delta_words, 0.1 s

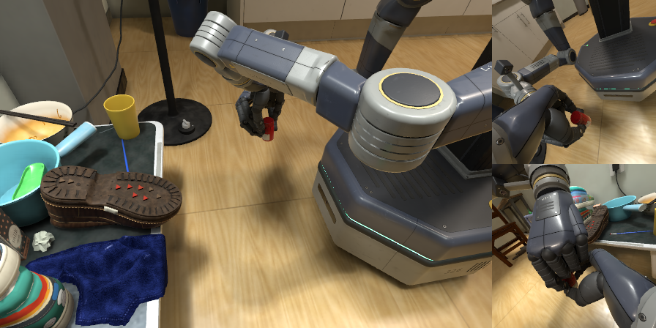R 61 432 541, 41 54 -73, -87 0 -49, 20, tips 17 28 124, 25 64 126, 6 62 125, -10 43 56, -22 42 51. L 64 404 537, 9 100 -5, -68 2 -73, 20, tips 16 -22 125, 15 -70 125, 7 -45 62, -11 -43 56, -22 -42 51. Camera 794, 2 71 70, 100 -3 0

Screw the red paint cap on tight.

R right 0 close 15t503534486i496480492m499485494r500500500l501499500 L near 1 tipnear 1 ccw 23 tipleft 2 open 1t500500500i501500500m500500502r500501501l500501501
